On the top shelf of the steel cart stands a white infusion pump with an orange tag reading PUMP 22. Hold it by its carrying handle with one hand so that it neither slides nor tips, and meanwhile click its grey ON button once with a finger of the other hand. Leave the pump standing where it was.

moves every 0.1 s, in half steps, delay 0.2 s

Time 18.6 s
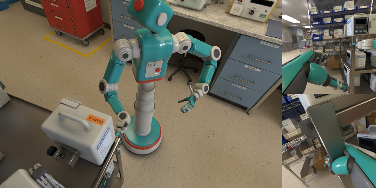C550 R485685320539525411408502461000t511537575i513540580m503527581r492533579l482540572e465669404 L563681383416551480500536593064t510508581i514431582m503430583r492430580l481431568e608643448

Rr500500499
Rr500499499
R498496500r500497498l500499500
Rr501496498
Lt501500500i500499500
Rl501498500 Lt516490502i501494497m500497500r500499500
Rt506524477r500497499 Lt534471496i502487493m500489498r499493498l499498499
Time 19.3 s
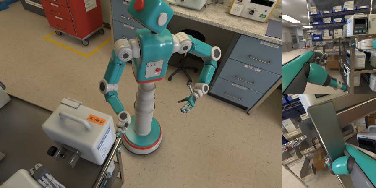C550 R485685320538526411408501461000t511536575i513539580m503527581r493533579l482540572e465669404 L563680383416551480500536593064t510508581i514430582m503430583r492430580l481431568e608643448

Rr500498499 Lt539451484i503477484m500478493r498487494l497496498
Lt522440471i503478483m500474487r498483491l494492494
Rl501497499 Lt496447470m500483490r498482488l493488488
Rr500497499 Li501494494r498489492l495491491
